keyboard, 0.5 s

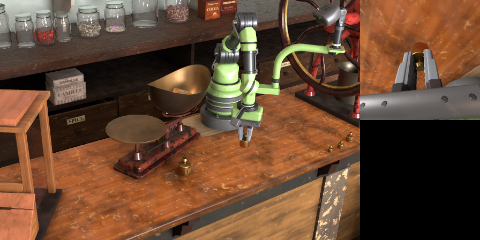R 234 803 1481, 1 100 0, -96 1 29, 15. Camera 890, 1 45 89, 100 -2 0

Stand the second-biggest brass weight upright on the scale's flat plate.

> a94 r61 s24 e16 x15
